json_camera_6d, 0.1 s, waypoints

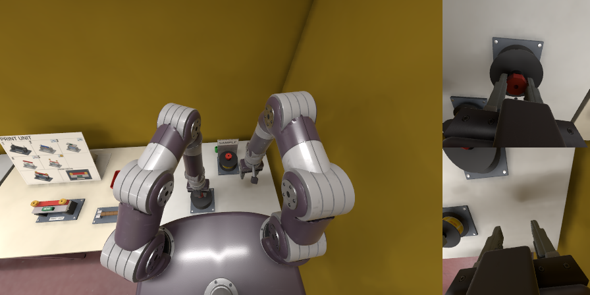R 132 133 801, 0 58 82, 99 -13 9, 54. L -102 227 816, 0 58 81, -100 -3 2, 34. Base. Camera 912, 0 -58 -82
{"right": {"position": [0.132, 0.133, 0.801], "rotation": [-0.161, -0.806, 0.569, 0.987, -0.133, 0.092], "gripper": 0.054}, "left": {"position": [-0.102, 0.227, 0.816], "rotation": [-0.035, 0.813, -0.581, -0.999, -0.030, 0.018], "gripper": 0.034}, "base": [0.000, 0.000, 0.000]}

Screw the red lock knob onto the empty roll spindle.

{"right": {"position": [0.132, 0.134, 0.801], "rotation": [-0.171, -0.809, 0.562, 0.985, -0.139, 0.099], "gripper": 0.054}, "left": {"position": [-0.102, 0.227, 0.815], "rotation": [-0.059, 0.817, -0.574, -0.998, -0.049, 0.032], "gripper": 0.047}, "base": [0.000, 0.000, 0.000]}
